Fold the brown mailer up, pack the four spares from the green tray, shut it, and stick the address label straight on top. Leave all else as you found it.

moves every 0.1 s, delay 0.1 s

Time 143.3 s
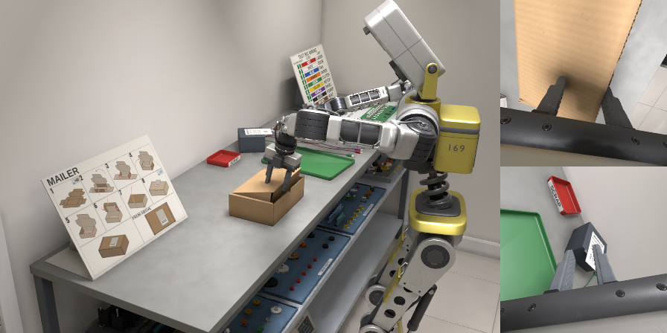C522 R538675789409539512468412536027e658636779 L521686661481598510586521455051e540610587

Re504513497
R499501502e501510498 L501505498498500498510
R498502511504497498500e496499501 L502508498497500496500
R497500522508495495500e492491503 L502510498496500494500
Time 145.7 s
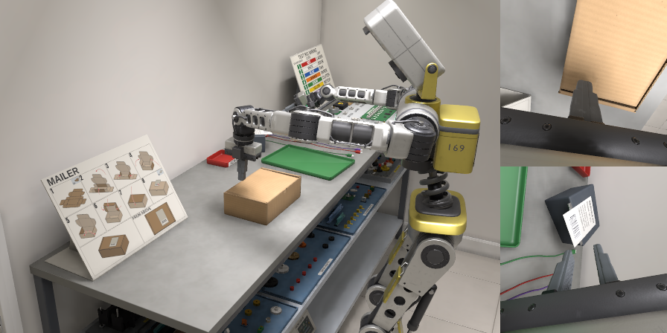C522 R534676818415552510447415495030e645645779 L493681664495600502588505453000e538616605

R477532499500500500497
R471532498500501500500
R472524498500501500493
R479513498
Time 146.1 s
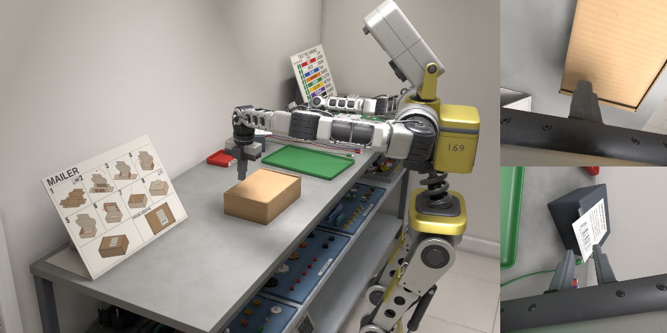C522 R522690817415552510447415496022e630655774 L493681664495600502588506453000e538616605

R487503499501501500486
R495495500
R496491499500500501493
hold
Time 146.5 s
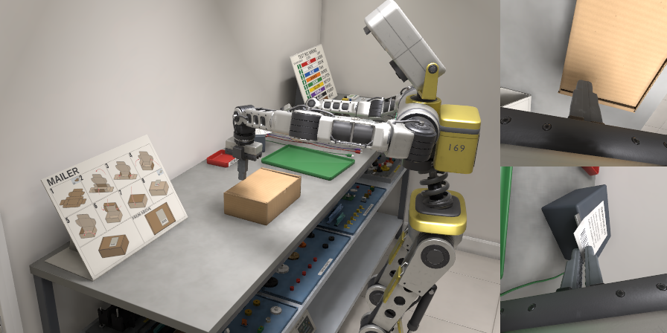C522 R519688817415551511448415495001e627655773 L493681664495600502588506453000e538616605

R501494495e507492505
R506472486500502499500
R511456473500505501500e535478513
R514462461500507502500e534488508
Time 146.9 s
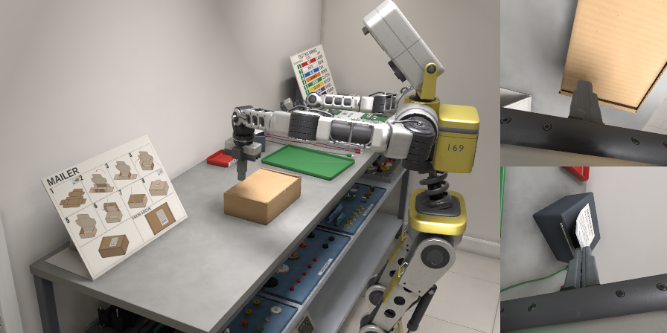C522 R522677810415551514448415497000e636649777 L493681664495600502588505453000e538616605

R512474454500508503500e529498502
R511482448501509503500e521503499
R510486441501509504500e511510496
R508490438500510504500
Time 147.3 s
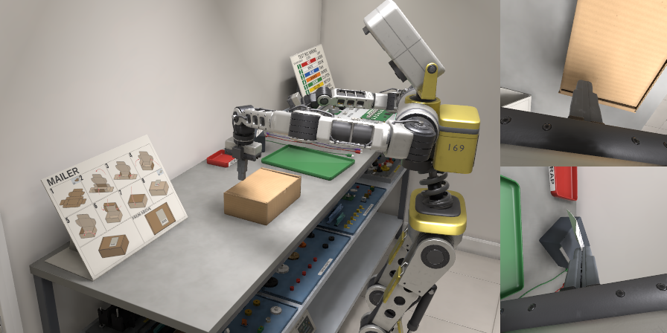C522 R527668787415547526452412502000e645650777 L493681664495600502588505453000e538616605

R506494439500510504500
R505497439501510504500
R504498438501510504500
R503499438501510504500
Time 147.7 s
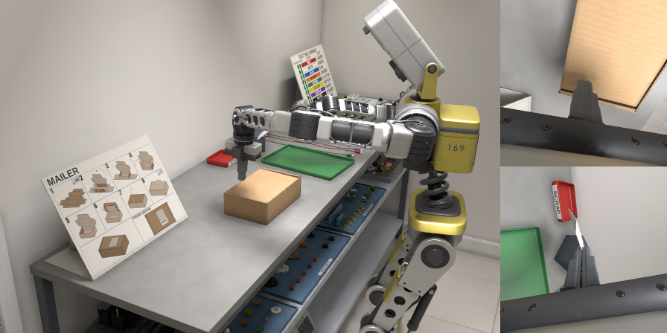C522 R530666760417541539459409508000e637664770 L493681664495600502588505453000e538616605

R503500438501510504500
R502501437501510504500
R500501437501509503500
R498502437501508503500
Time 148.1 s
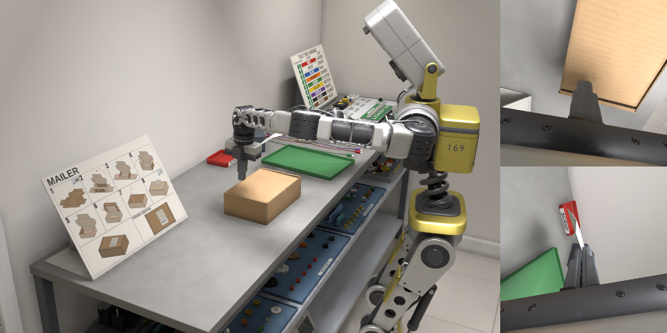C522 R531666732422535551466407512000e618679751 L493681664495600502588505453000e538616605

R496502438500508503500
R494503438500507503500e469515437
R491504438501505502500e483518425
R489505438501504501500e495517418
